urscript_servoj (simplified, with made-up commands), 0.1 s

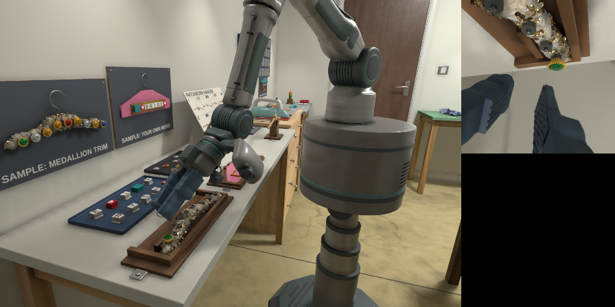R joints -78 52 109 -16 -35 20, 140 690 88, 1 79 -61, -97 16 19, 26. Torso joints 258. Base. Camera -269 975 350, 62 -73 -29, -76 -65 0
servoj([-1.3573, 0.9062, 1.9098, -0.2784, -0.6031, 0.3535])
rq_move(182)
set_torso([0.258])
set_base([0.000, 0.000, 0.0000])

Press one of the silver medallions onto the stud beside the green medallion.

servoj([-1.2605, 0.8760, 1.9691, -0.3615, -0.6358, 0.3585])
set_base([0.000, 0.000, 0.0001])
